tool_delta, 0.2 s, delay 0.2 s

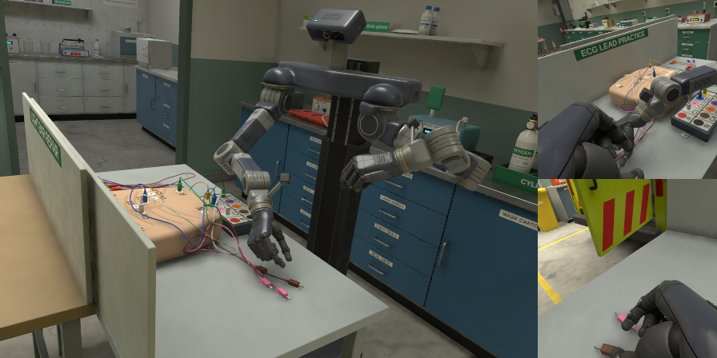R 92 528 922, 63 70 -32, -46 0 -89, 11, tips 15 29 125, 15 66 125, 7 44 74, -10 41 65, -22 39 59. L 240 331 970, -26 85 46, 97 21 16, 11, tips 15 -28 125, 15 -65 126, 7 -43 74, -10 -41 66, -21 -39 60. Base. Camera 590, 3 33 94, 100 -10 0

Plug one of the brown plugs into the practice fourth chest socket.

R487501520500500500499t500500500i500500500m500499500r500500500l500500500 L500500500500500500501t500499500i500500500m500500500r500500500l499500500 B500500500
